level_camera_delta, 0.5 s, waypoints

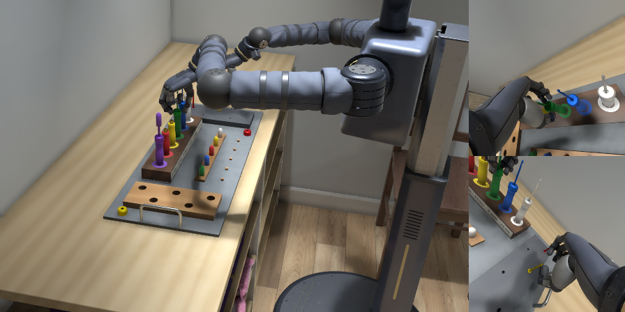R -17 751 1755, -12 99 -1, -99 -12 -10, 13, tips 17 27 106, 18 66 108, 6 44 74, -10 40 66, -21 39 59. L -136 713 1512, 0 100 -4, 99 0 12, 26, tips 15 -26 124, 24 -67 125, 6 -67 125, -10 -40 66, -21 -39 59. Base. Camera 854, 2 50 87, 100 -5 0

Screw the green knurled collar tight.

R500500500500500500499t499499501i500500500m500500500r500500500l500500500 L500500498500504500491t500494499i500506500m500503500r500500500l500500500 B500500500
